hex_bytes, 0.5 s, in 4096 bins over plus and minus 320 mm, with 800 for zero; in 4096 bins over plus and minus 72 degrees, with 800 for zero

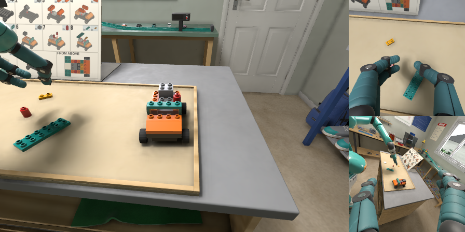R 257 -167 72, -82 23 53, 40 -43 81, 126, tips 0 -75 146, 12 74 147, -12 74 147. L -290 136 324, -5 85 52, 100 7 -2, 29, tips 0 24 145, 12 -23 146, -12 -23 146. Base. Head 5 35. Camera 240, 0 58 81, 100 0 0

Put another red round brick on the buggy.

80080080080080080000080080080080080080080080080079A6E38AE7894EC814C3E800800800800800800800800800800800800800800
